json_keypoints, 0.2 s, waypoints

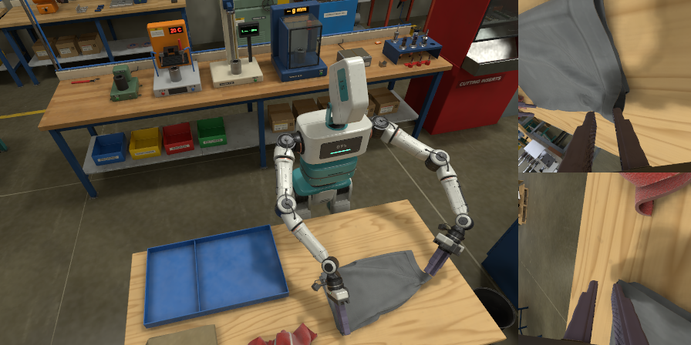R 790 -216 37, 77 0 -64, -64 0 -77, 20. L 669 234 68, 37 -64 -67, 23 76 -61, 25. Base. Camera 1160 -601 1386, -70 14 -70, 24 97 -4
{"right": {"points": [697.2, -215.4, 113.5, 802.6, -215.9, 52.8, 777.0, -215.9, 21.7]}, "left": {"points": [623.9, 310.9, 148.6, 673.6, 250.9, 54.6, 663.5, 216.9, 81.6]}, "base": [0.0, 0.0, 0.000]}

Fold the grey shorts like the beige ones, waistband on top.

{"right": {"points": [701.6, -215.0, 144.6, 806.7, -215.6, 82.6, 777.6, -215.6, 49.1]}, "left": {"points": [603.7, 332.8, 177.2, 652.9, 272.6, 83.2, 642.9, 238.6, 110.2]}, "base": [-0.4, 0.0, 0.000]}
